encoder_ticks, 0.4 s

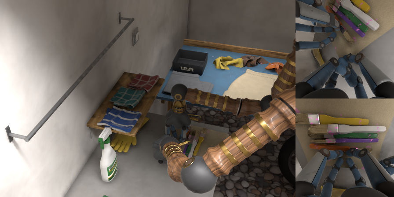R joints -36 9 30 91 -4 -99 -39, 594 -152 943, 0 0 -100, 71 70 0, 22, tips 0 -21 179, 21 0 179, 0 21 179, -21 0 179. L joints 41 57 -122 88 57 -21 55, 626 -29 950, 24 -61 -75, -95 2 -32, 0, tips 0 5 175, -25 0 113, -1 -12 179, 15 0 152. Torso joints 665. Base. Camera 279 1205 2206, 27 -76 -59, -95 -32 -1
1642,2150,2388,3081,2000,927,1603,22,0,-21,179,21,0,179,0,21,179,-21,0,179,2512,2695,660,3044,2700,1809,2677,0,0,5,175,-25,0,113,-1,-12,179,15,0,152,665,0,0,2048

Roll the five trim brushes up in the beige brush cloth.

1643,2153,2388,3078,1997,930,1601,22,0,-21,179,23,0,181,0,20,179,-21,0,179,2512,2695,660,3044,2700,1808,2677,0,0,3,173,-26,0,113,0,-3,174,17,0,150,665,0,0,2048
